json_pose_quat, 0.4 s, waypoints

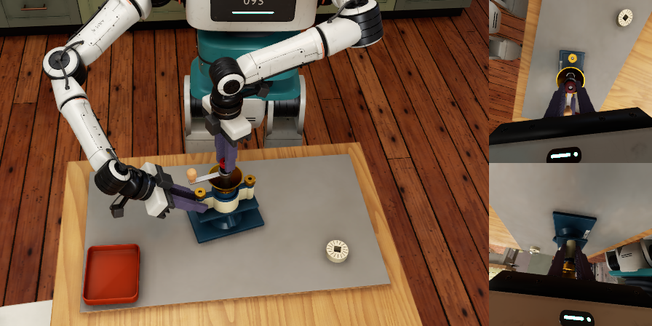R 464 -134 105, -23 71 -66, -95 -30 0, 22. L 444 -70 236, 0 0 -100, 85 52 0, 26. Base. Camera 1342 -95 1254, -66 5 -75, 4 100 3
{"right": {"position": [0.464, -0.134, 0.105], "rotation": [0.243, -0.734, 0.541, 0.332], "gripper": 0.022}, "left": {"position": [0.444, -0.070, 0.236], "rotation": [0.001, -0.489, -0.872, 0.001], "gripper": 0.026}, "base": [0.000, 0.000, 0.000]}

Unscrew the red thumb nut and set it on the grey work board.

{"right": {"rotation": [0.242, -0.734, 0.540, 0.332], "gripper": 0.000}, "left": {"rotation": [0.001, -0.256, -0.967, 0.001], "gripper": 0.001}}
